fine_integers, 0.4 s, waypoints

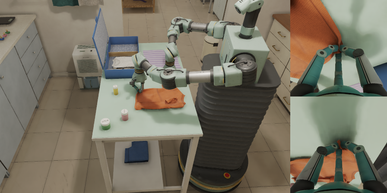R 412 -104 858, 0 0 -100, -94 34 0, 4, tips 0 -5 148, 11 8 148, -10 7 148. L 596 2 859, 0 0 -100, 100 8 0, 4, tips 0 10 148, 7 -4 149, -9 -6 149. Base. Camera 403 1185 1855, 10 -74 -66, -99 -13 -1
41164,-10433,85840,-17991,25703,-13,384,0,-487,14811,1071,769,14806,-961,669,14833,59594,171,85930,21264,23117,-26,351,0,1023,14811,722,-396,14891,-910,-583,14865,0,0,0

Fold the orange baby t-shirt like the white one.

41025,-10014,87911,-17998,25711,-12,0,0,686,14218,-186,-70,14047,424,-243,14039,59521,446,87085,21263,23117,-23,0,0,-153,14260,-801,475,14004,534,261,14013,0,0,-1
